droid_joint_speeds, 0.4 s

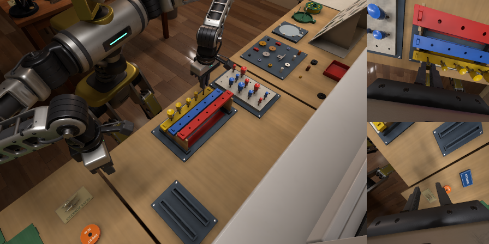R joints 103 74 -83 122 104 -105 -13, 340 -300 1023, 0 0 -100, 90 -44 0, 40. L joints 109 47 -110 126 97 -78 67, 347 161 925, 0 0 -100, -15 -99 0, 11. Torso joints 374. Base. Camera 635 -351 1527, -34 44 -83, 81 59 -2

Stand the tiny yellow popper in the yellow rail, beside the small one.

[0.00, 0.00, 0.00, 0.00, 0.00, 0.00, 0.00, 0.64, -0.03, 0.00, -0.02, 0.01, -0.04, 0.02, 0.01, 0.94, 0.000, 0.000, 0.000, 0.000]
